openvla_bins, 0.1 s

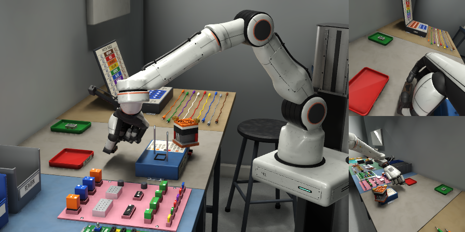R -200 105 1597, -37 86 35, 20 -29 93, 17, tips 24 39 155, 24 92 157, 9 63 89, -14 60 80, -31 60 73. Base. Camera 1434, 1 -96 -29

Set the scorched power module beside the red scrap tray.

128 136 131 128 128 128 4 128 128 128 128 128 128 128 128 128 128 128 128 128 128 128 128 128 128
